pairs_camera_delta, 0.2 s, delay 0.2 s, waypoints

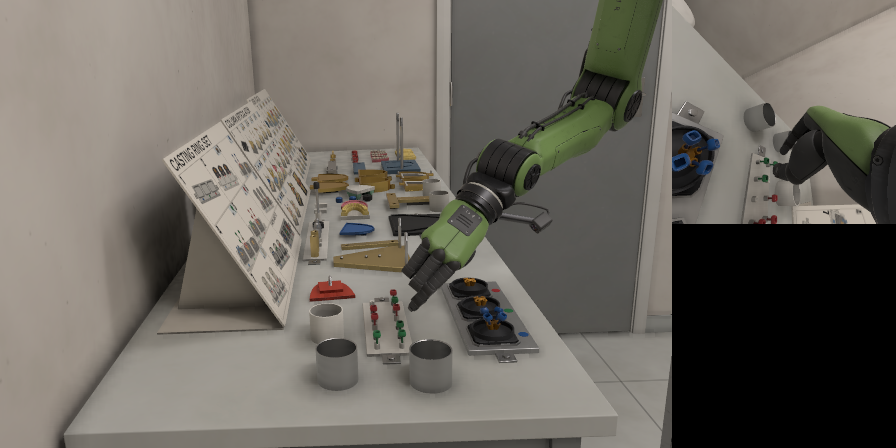R 112 101 813, -50 79 35, -40 15 -90, 7, tips 15 31 124, 15 63 125, 6 44 74, -10 40 66. Base. Camera 406, -4 -96 -28

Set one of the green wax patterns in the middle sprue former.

position x=-20 y=+28 z=+3 rotation rx=+7.8 ry=-3.4 rz=-0.2 grip=+1 thumb thumb_x=+0 thumb_y=-1 thumb_z=+1 index index_x=+0 index_y=+1 index_z=+0 middle middle_x=+0 middle_y=+0 middle_z=+0 ring ring_x=+0 ring_y=+0 ring_z=+0 | base forward=+0 left=+0 turn_left=-0.1
